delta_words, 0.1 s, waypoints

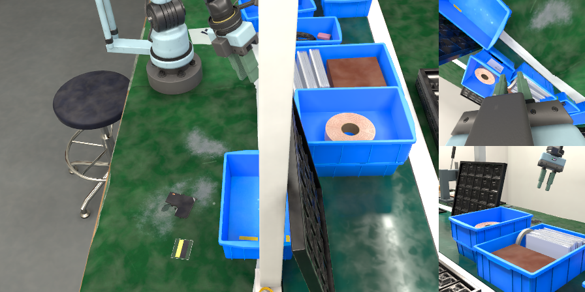R 22 705 880, 32 94 -10, -68 30 67, 24. Camera 927, -4 73 69, 100 6 0

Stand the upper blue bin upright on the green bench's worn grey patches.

R right 34 down 6 away 7 tipnear 10 ccw 22 tipright 2
